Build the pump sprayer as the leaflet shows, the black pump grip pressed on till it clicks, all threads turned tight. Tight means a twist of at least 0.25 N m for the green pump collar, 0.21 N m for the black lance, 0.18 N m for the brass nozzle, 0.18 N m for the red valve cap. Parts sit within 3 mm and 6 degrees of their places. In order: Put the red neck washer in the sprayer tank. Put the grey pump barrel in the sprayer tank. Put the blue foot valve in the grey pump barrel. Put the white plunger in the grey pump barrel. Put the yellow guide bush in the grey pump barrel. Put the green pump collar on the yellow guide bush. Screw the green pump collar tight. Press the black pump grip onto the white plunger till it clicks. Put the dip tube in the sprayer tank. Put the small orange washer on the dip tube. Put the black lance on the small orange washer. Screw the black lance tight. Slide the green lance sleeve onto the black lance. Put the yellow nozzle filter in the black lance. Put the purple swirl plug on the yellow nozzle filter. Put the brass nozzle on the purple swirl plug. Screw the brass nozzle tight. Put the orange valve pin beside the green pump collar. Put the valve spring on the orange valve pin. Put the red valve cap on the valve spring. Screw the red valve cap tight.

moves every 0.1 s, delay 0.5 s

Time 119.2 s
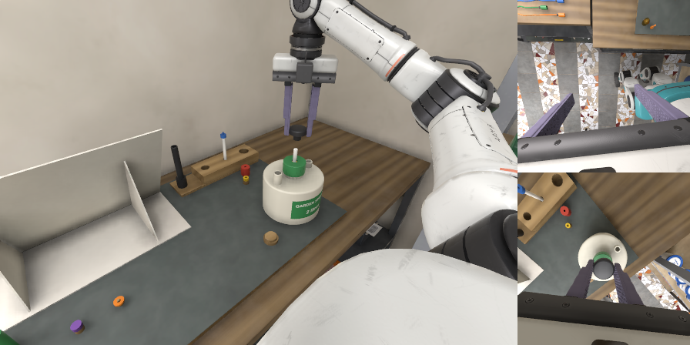C535 R524569389500600500599500486042e573534342 L415537186500600500562500578128e432501120 E449535

R497504488
R498505494
R499507499
R500507500
R500506500
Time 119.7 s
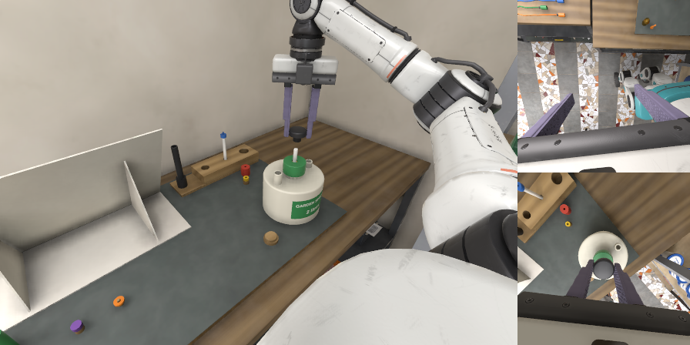C535 R523570387500600500599500485042e574534342 L416537186500600500562500578128e432501120 E449535

R500506500
R500507500
R500508500
R500508500
R500508500
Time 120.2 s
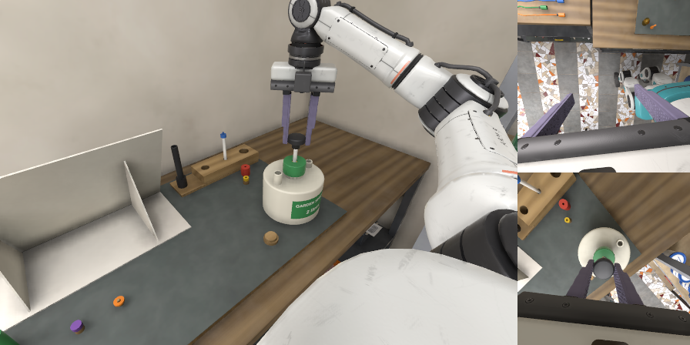C535 R523573384500600500599500485042e576535341 L416537186500600500562500578128e432501120 E449535

R501509500
R501513500
R501516501
R501519501
R501519501
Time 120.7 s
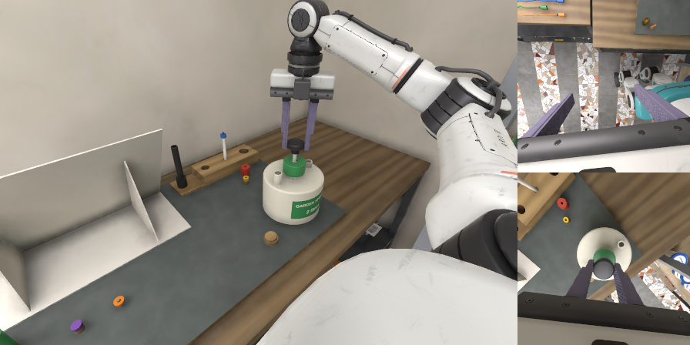C535 R522576385499600500599501486042e577536341 L416537186500600500562500578128e432501120 E449535

R501518501
R501514501
R501509501
R501505501
R501501500
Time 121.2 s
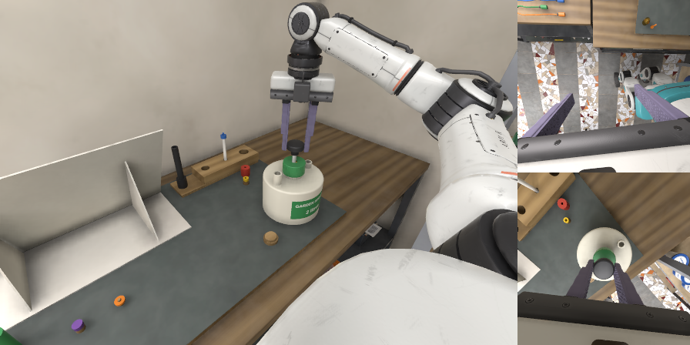C534 R522577385499600501599501485042e578537341 L415537186500600501562500578128e432501121 E449535

R501500500
hold
hold
hold
R500490500
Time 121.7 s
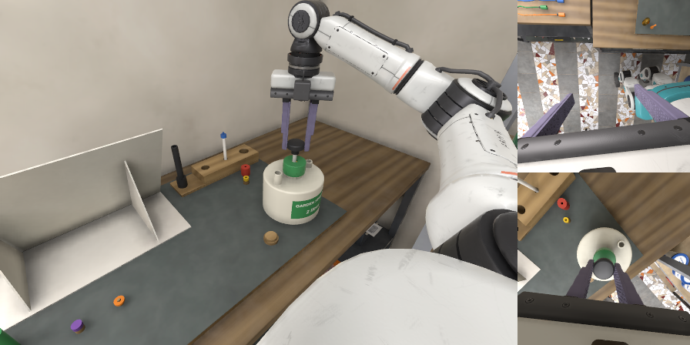C535 R523577385499600500599501485042e577537340 L416537186500600500562500578128e432501120 E449535

R500480500
R499475500e494489501
R499478500e497483499
R500486500
R501495500
hold
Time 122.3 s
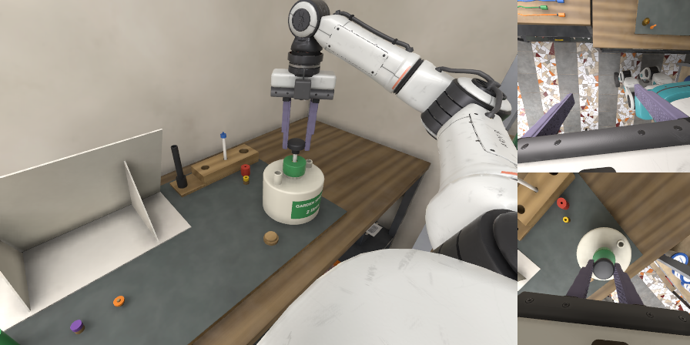C535 R523575384499600500599501485042e577536340 L416536186500600500562500578128e432501120 E449535

hold
R500511500
R500521500
R500525500
R500522500500500500510
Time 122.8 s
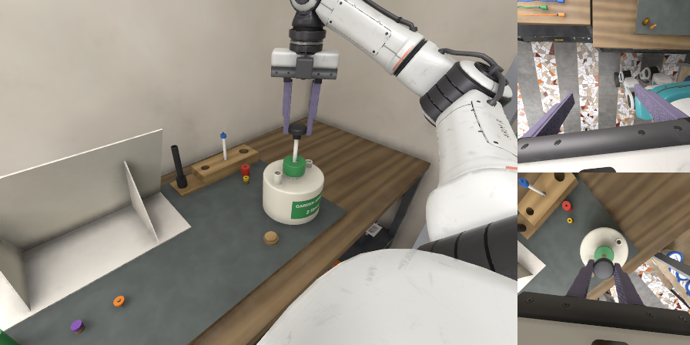C535 R523566384499600500599500485042e575531341 L416537186500600500562500578128e432501120 E449535

R500514500500500500508
hold
hold
hold
hold
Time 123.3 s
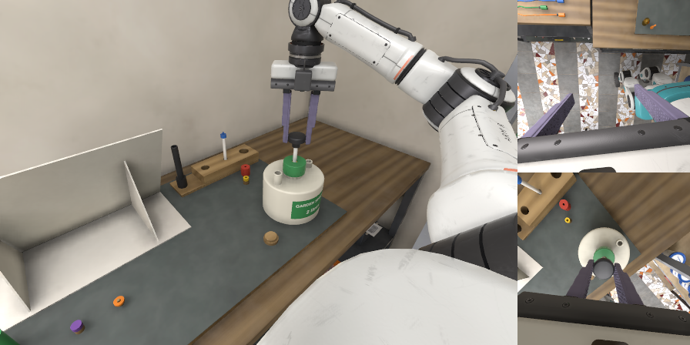C535 R523573384500600500599500485042e577533340 L416537186500600500562500578128e432501120 E449535

R500498500
R500489500
R499481501
R493480506502498500500
R486484513504495499500
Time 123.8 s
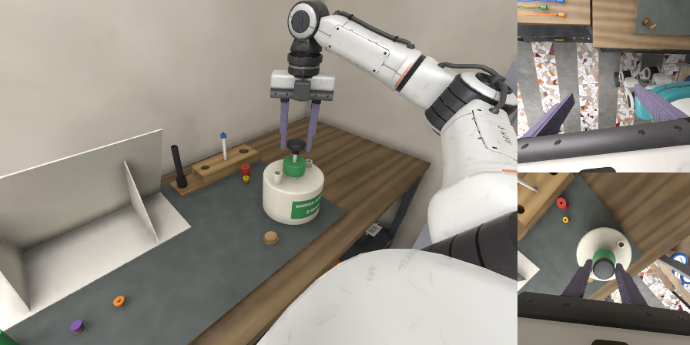C535 R523577384500600500599500485050e578534340 L416537186500600500562500578128e432501120 E449535

R474492524507492499500
R464501534509490499485e470485509
R459508539510488500500
R458512539511487501500
R459515539511488501500
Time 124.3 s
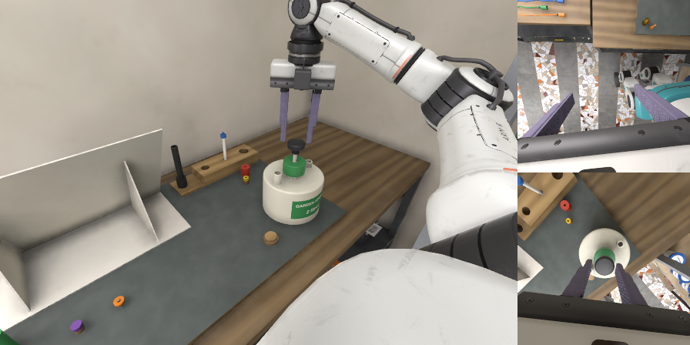C535 R522571385499600501599501487050e575532341 L415537186500600500562500578128e432501120 E449535

R459515539512488501500
R458515538511488502500
R458515538511488503500e467501503
R459514537511488503500
R463513534510489503500
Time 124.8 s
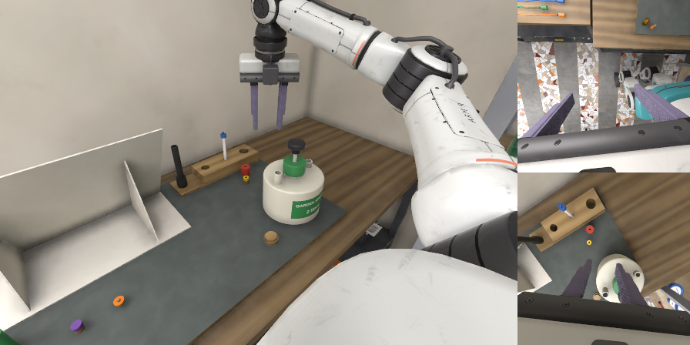C535 R503571403499599516600500506050e559526346 L416536186500600500562500578128e433501120 E449535

R470510527508491503500
R479507520506494502500
R489504511504497501500
hold
hold
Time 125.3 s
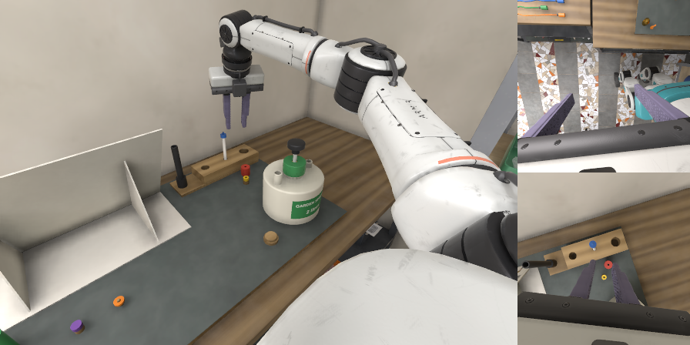C535 R481579423490594533596500528035e539527348 L416537186500600500562500578128e432501120 E449535

hold
R500507501
R500515502500500501500
R500519502
R500517501
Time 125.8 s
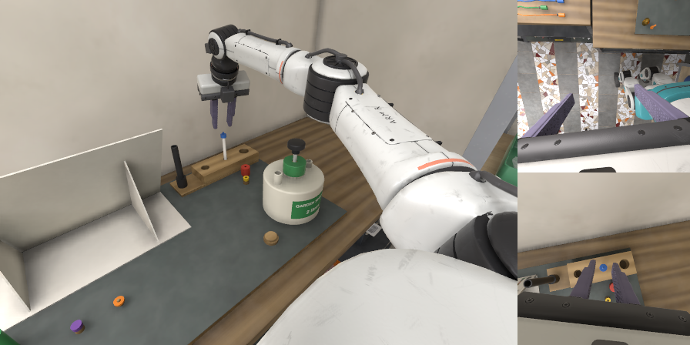C535 R471582431485591539593500537035e529530347 L416537186500600500562500578128e433501120 E449535

R500513500
R500509500500500500496
R500505500
hold
hold
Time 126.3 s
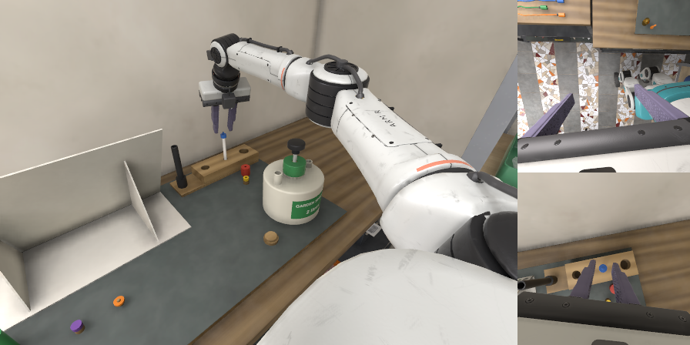C535 R471587432484590540593500537035e530533348 L416537186500600500562500578128e432501120 E449535

R499500499500500500496
hold
R500500500500500500496
hold
R500500500500500500496
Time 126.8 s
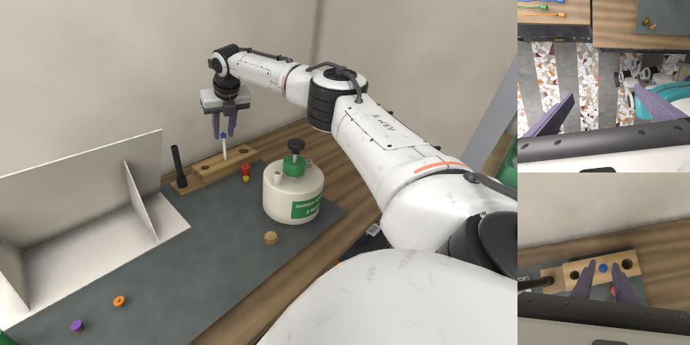C535 R471592432484590539593500537031e531534348 L416537186500600500562500578128e432501120 E449535

hold
R500500500500500500496
hold
R500498500
R500490500
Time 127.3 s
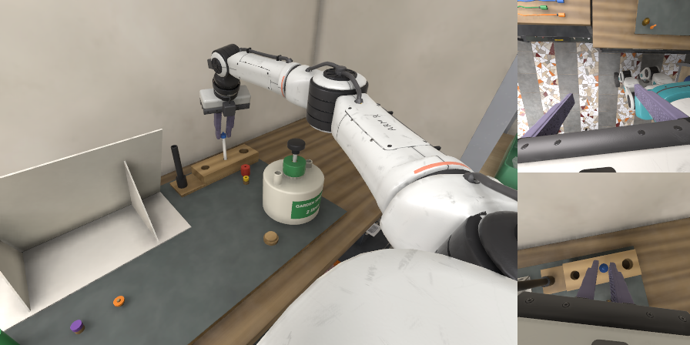C535 R471592432484590539593500537023e531534348 L416537186500600500562500578128e432501120 E449535

R500482500
R500478500
R502477499
R510480494500499500500e516488501
R521482488500497500500
R534482480499495500500
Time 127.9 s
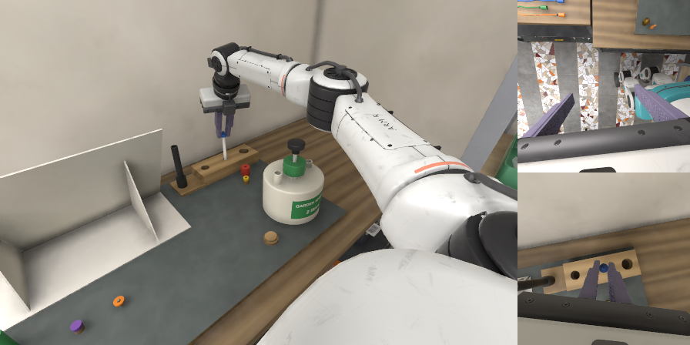C535 R471590432484590540593501537018e530534348 L416537186500600500562500578128e432501120 E449535

R544482475499495500500
R548481472499495500500
R548481471499494500500
R548481471499494500500
R549481471499494499500
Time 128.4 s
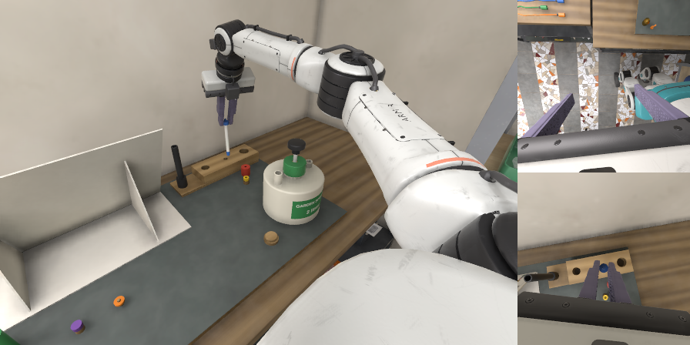C535 R476579429483590540592500539018e538529348 L416537186500600500562500578128e433501120 E449535

R549482471499494499500
R549483471499494500500
R548485472499494500500
R545487473499494499500
R537491478499495499500
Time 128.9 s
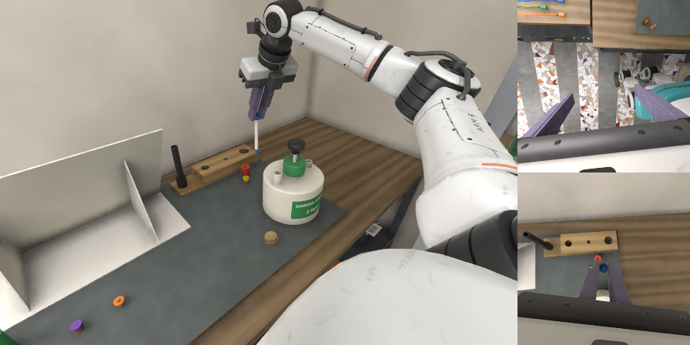C535 R500569415479590538588501548018e569532343 L416537186500600500562500578128e432501120 E449535

R526495484499497499500e512513490 Le501500500
R514498492
hold
hold
hold
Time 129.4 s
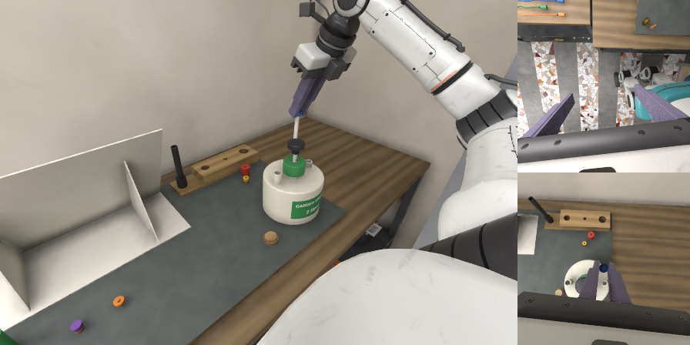C535 R526560399475590535582500558018e589540333 L415537186500600500562500578128e432501120 E449535

R500504499
R501507497
R501508498500499501500
R500507499
R500506500500500500500
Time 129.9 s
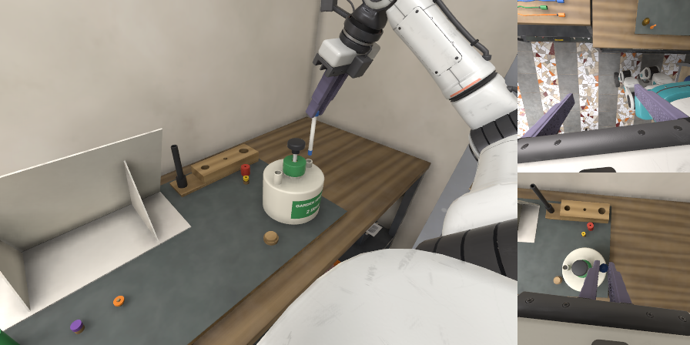C535 R533558395475591534580500560018e592543330 L416536186500600500562500578128e433500120 E449535

R500506500
R499506500
R500506500
R500504500
hold
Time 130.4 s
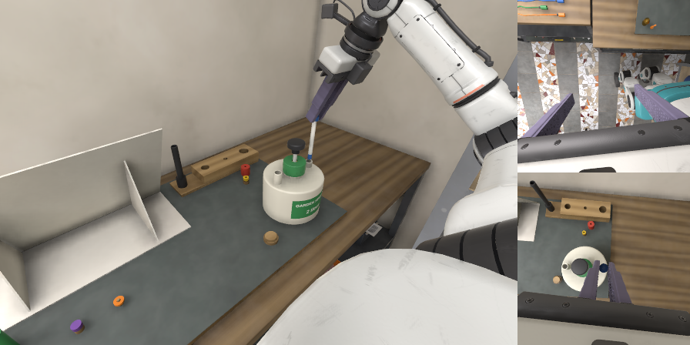C535 R533562394474591533580501560018e594545328 L416536186500600500562500578128e433500120 E449535

hold
hold
R500509500
R500519500
R501524500
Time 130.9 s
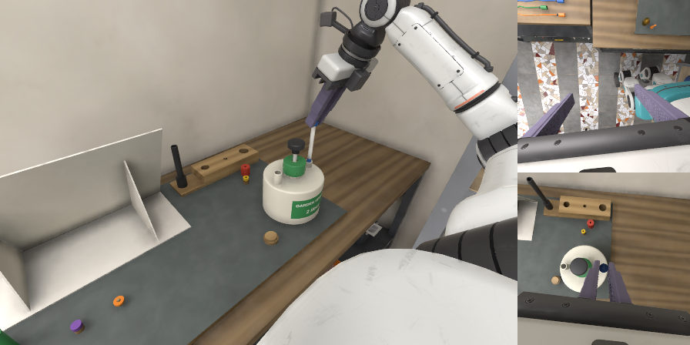C535 R533564394474591534580500560018e595546328 L416536186500600500562500578128e433500120 E449535

R500523500
R500524500
R500524500
R500524500e504508494
R500523500
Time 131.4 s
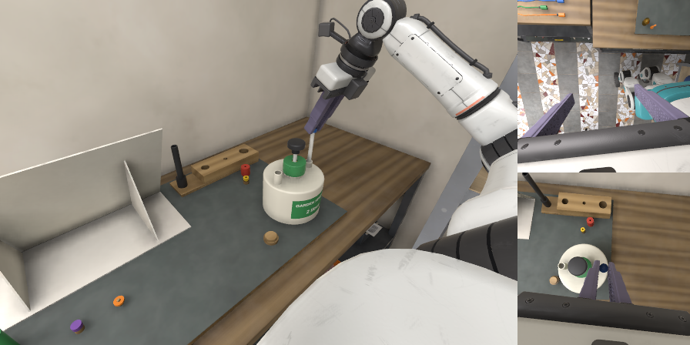C535 R533570394474591534580500560018e596547326 L416536186500600500562500578128e433500120 E449535

R500520500
R500518500
R500514500
R500509500500500500510
R500504500500500500508
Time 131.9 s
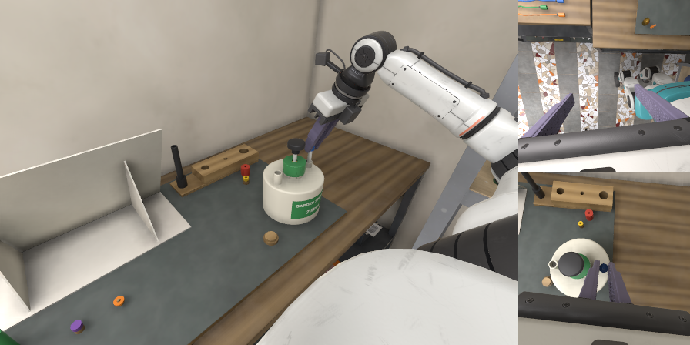C535 R533583394474591534580500560018e599550322 L416536186500600500562500578128e433501120 E449535

hold
hold
hold
hold
R500498500
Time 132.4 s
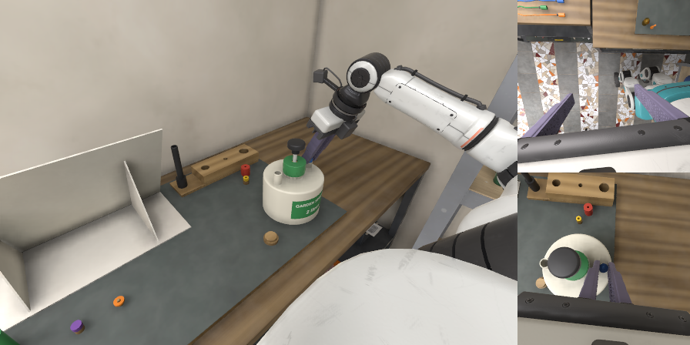C535 R533591394474591534580500560018e601551320 L416537186500600500562500578128e433501120 E449535

R500489500
R500478500
R500468500
R498462499
R491459493499497499500
R481461485498494498509
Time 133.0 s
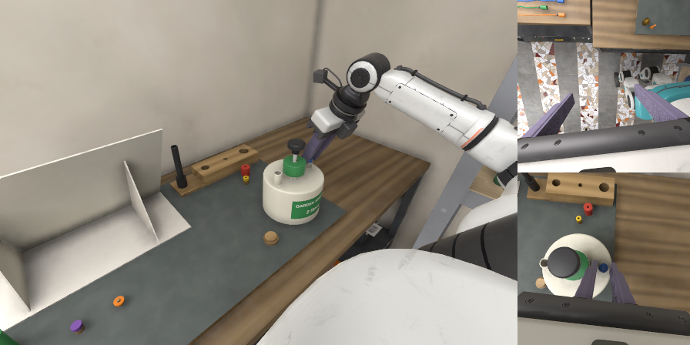C535 R533590394474591533580500560026e601551320 L416537186500600500562500578128e433501120 E449535

R468476475497490497500
R457493466496486497500
R453504463496484496500
R454508463496484496500
R455515464496485496500
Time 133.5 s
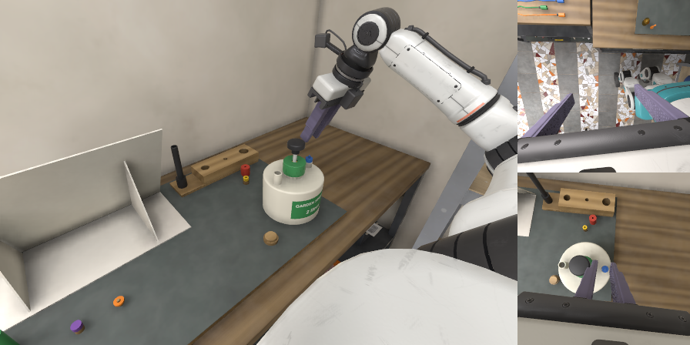C535 R531571392474591532578500563026e597547325 L415537186500600500562500578128e433501120 E449535

R457522465497486496500
R458526466497486496500
R458526466497486496500e475487513
R458525466497486496500
R458524467498486496500
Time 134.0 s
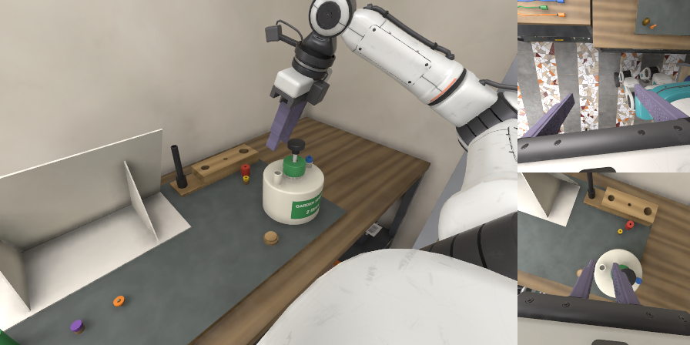C535 R505571372474595518557500582035e586539335 L416537186500600500562500578128e433501120 E449535

R459526466498486496500
R459526467498486496500
R458525467499486496500e451490510
R458525467499486496500
R459525467499486496500
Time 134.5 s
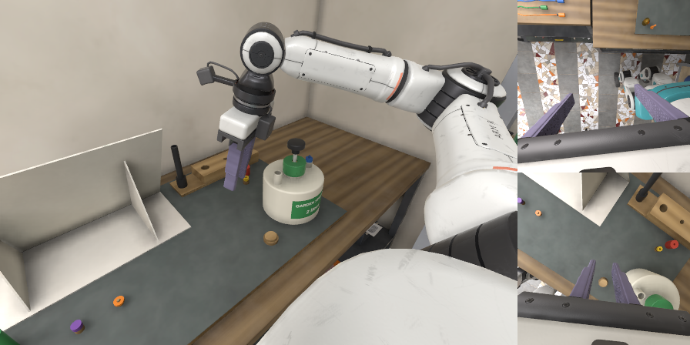C535 R482585353480598507533500594035e570532343 L416536186500600500562500578128e433501120 E449535

R459525468499486495500
R459524468500486495500e441502495
R459524467500486496500e442503490
R460524468501486496500
R463523471501487496500
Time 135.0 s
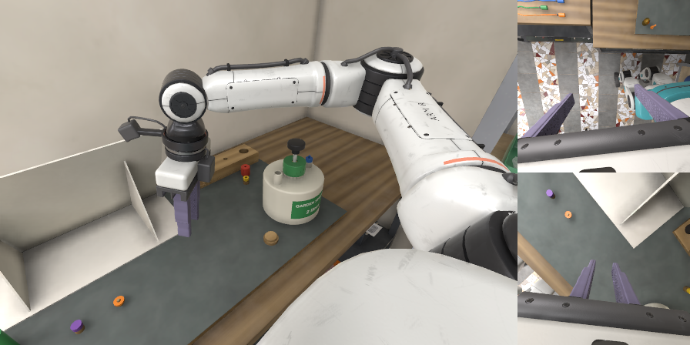C535 R462597337487599501510500599035e548528348 L416537186500600500562500578128e433501120 E449535

R470519477501490497500
R479514484500493499500
R489507492500496500500
hold
hold
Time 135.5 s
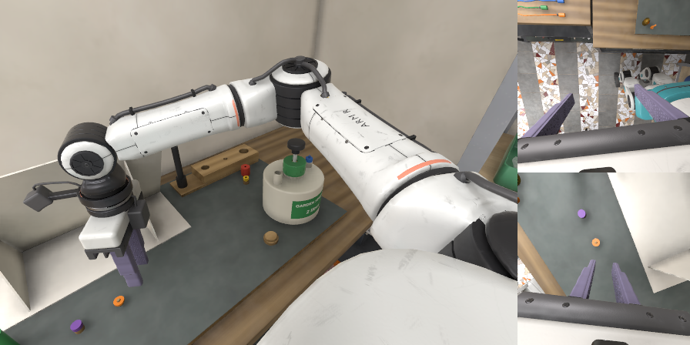C535 R440611319498600499484500599035e515530344 L416536186500600500562500578128e433500120 E449535

hold
hold
hold
R500507500
R499513500501501500500
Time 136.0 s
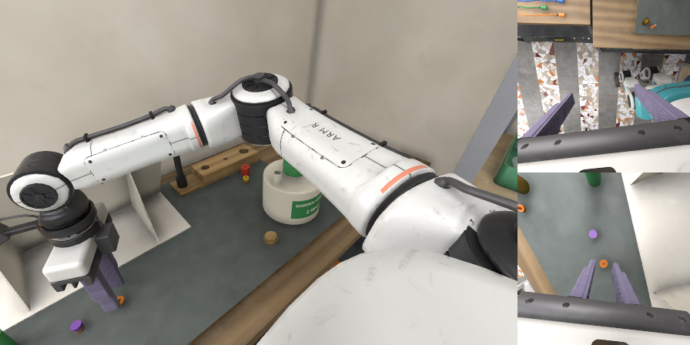C535 R433616313500600499474501597035e502534338 L416536186500600500562500578128e433500120 E449535

R499513500
R500509500500500500496
R500505500
Re499497499
hold
hold
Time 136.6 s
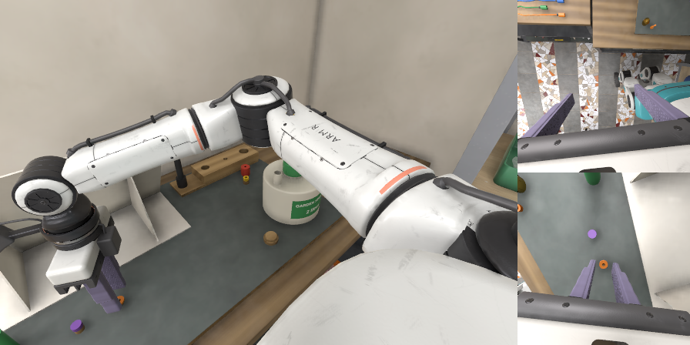C535 R432619313500600500475500597035e502535338 L416536186500600500562500578128e433501120 E449535

R501500500500500500496
hold
R500500500500500500496
hold
R500500500500500500496
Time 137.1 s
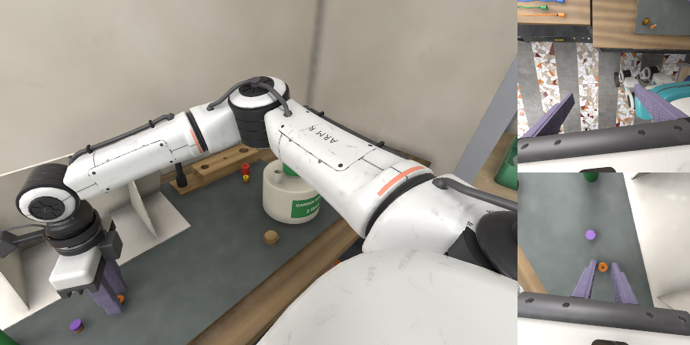C535 R432620313500600500475500597031e501535338 L416536186500600500562500578128e433500120 E449535

hold
R500500500500500500496
hold
R500500500500500500496
R500499500
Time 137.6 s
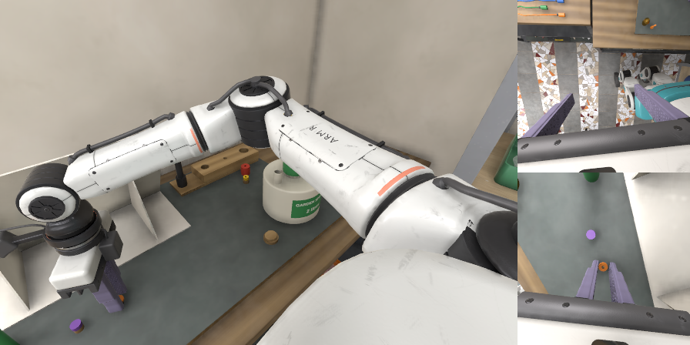C535 R432620313500600500475500597023e501535338 L416536186500600500562500578128e433500120 E449535

R500491500
R501482502500501500500
R508477512500504500500
R517476524500507500500
R524475533500510500500
R529473539500512500500e535485513
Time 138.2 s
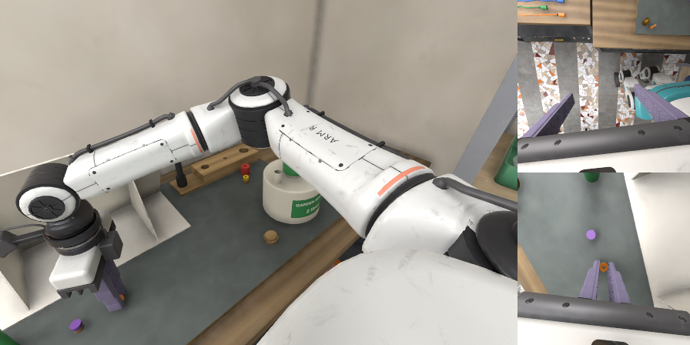C535 R432620313500600500475500597017e501535338 L416536186500600500562500578128e433500120 E449535

R532472540500513499500
R533473539500513499500
R534475539500513499500
R535476539500514499500
R537478539500514499500e537494503
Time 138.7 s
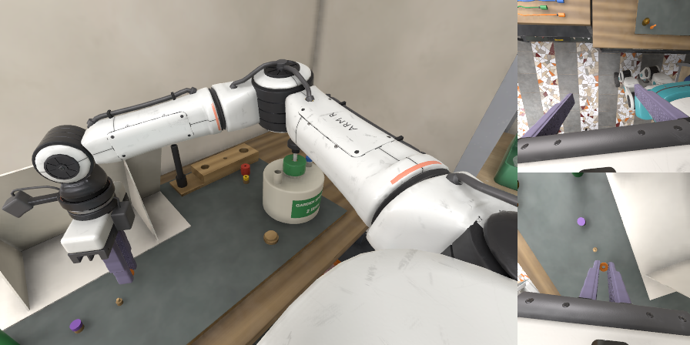C535 R439609322499600500485500599017e511530342 L416536186500600500562500578128e433500120 E449535

R538479538500514500500e537494501
R539479537500514500500
R541479536500514499500
R541479535500514499500
R542479533501514499500
